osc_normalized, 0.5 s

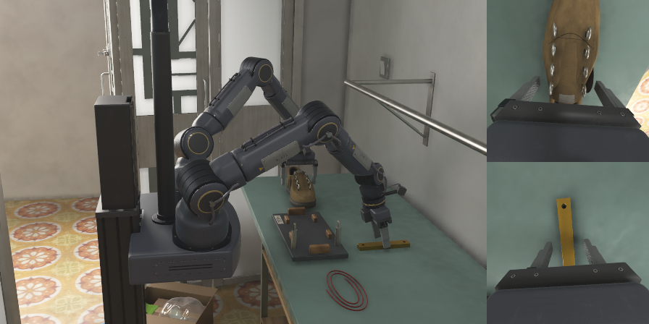R 626 -22 810, 26 0 -97, 2 -100 0, 62. L 478 453 842, -1 0 -100, -100 1 1, 110. Base. Camera -24 -1472 1535, 14 94 -30, 99 -15 0

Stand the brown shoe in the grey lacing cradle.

[0.017, 0.001, -0.066, 0.000, 0.000, 0.000, -0.12, -0.004, -0.003, -0.056, 0.002, -0.005, 0.000, -1.00, 0.000, 0.000, 0.000]
